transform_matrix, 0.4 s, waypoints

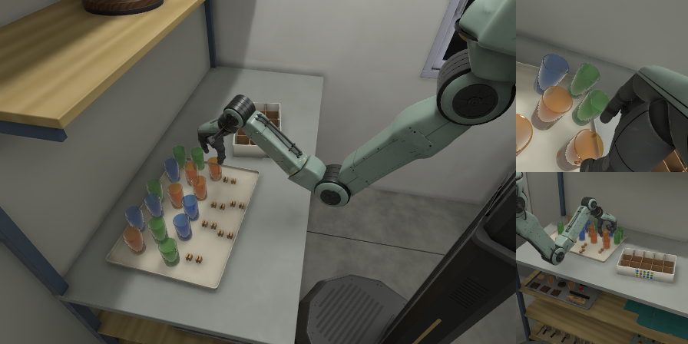R 672 190 114, 2 0 -100, 100 -4 2, 36, tips 19 18 148, 20 94 150, 8 52 90, -13 48 80. Base. Camera -2 673 817, 50 -52 -69, -72 -70 1
matrix: 0.039 0.999 0.021 0.672 0.999 -0.039 -0.004 0.190 -0.003 0.021 -1.000 0.114; gripper: 0.036; thumb: 0.019 0.018 0.148; index: 0.020 0.094 0.150; middle: 0.008 0.052 0.090; ring: -0.013 0.048 0.080
base: 0.000 0.000 0.000

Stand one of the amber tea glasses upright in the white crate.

matrix: 0.041 0.999 0.019 0.672 0.999 -0.041 0.001 0.189 0.002 0.019 -1.000 0.091; gripper: 0.037; thumb: 0.019 0.017 0.148
